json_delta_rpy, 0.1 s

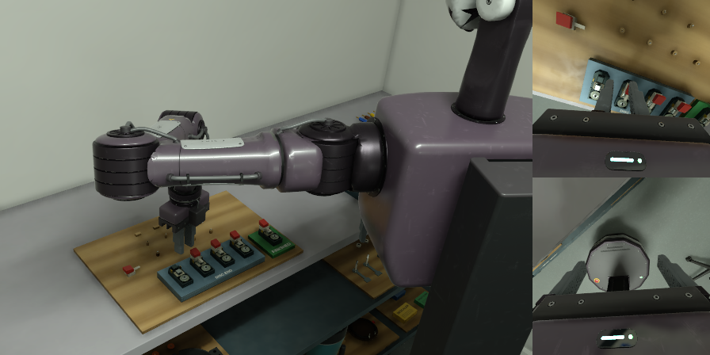R 369 -59 41, 0 0 -100, 0 -100 0, 110. L 314 433 78, 0 0 -100, 74 -68 0, 23. Base. Camera -682 472 888, 83 -17 -53, -15 -99 8

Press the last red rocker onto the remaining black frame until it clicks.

{"right": {"position": {"x": 0.1, "y": 0.4, "z": 0.0}}, "left": {"position": {"x": -1.9, "y": 15.2, "z": -2.2}, "rotation": {"roll": 0.0, "pitch": 0.0, "yaw": 9.2}}}
